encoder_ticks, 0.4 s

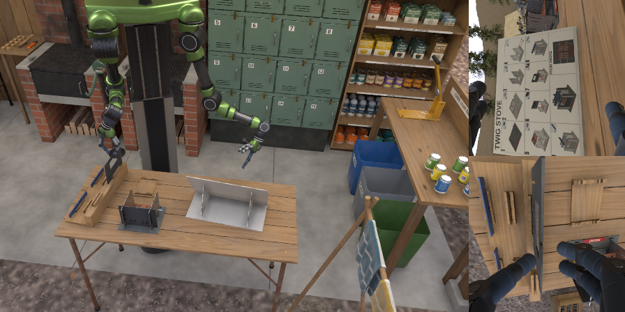R joints 6 -34 138 -35 -103 -78, 261 -290 256, 21 5 -98, 39 91 13, 24, tips 0 -21 146, 12 20 147, -12 20 147. L joints 59 11 64 32 -92 -119, 412 420 159, 53 -81 -24, -14 20 -97, 126, tips 0 75 145, 12 -74 147, -12 -74 147. Torso joints 827. Base. Camera 1963 -233 1565, -72 28 -64, 33 94 4
2120,1662,3619,1655,871,1163,24,0,-21,146,12,20,147,-12,20,147,2714,2173,2776,2411,1000,691,126,0,75,145,12,-74,147,-12,-74,147,827,0,0,2048

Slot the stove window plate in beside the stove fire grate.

2128,1646,3612,1659,862,1231,24,0,-21,146,12,20,147,-12,20,147,2714,2173,2776,2411,1000,691,126,0,75,145,12,-74,147,-12,-74,147,827,0,0,2048
